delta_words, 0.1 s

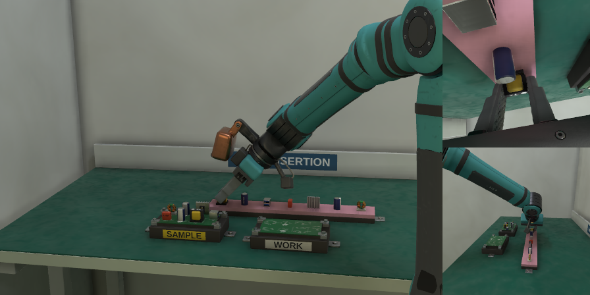R -7 450 1384, -68 72 14, -21 -1 -98, 27. Camera 491, -1 24 97, 100 2 0

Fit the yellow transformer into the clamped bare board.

R up 4 close 27
